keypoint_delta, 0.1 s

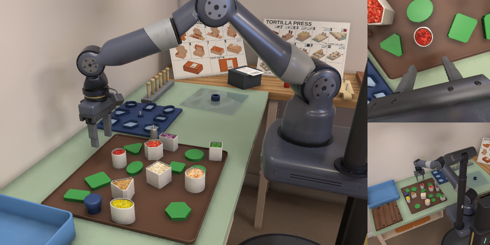R -236 453 838, 0 100 0, -33 0 -94, 58. Base. Camera 537, 0 44 90, 100 0 0

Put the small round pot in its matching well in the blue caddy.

R517501492 B500500500
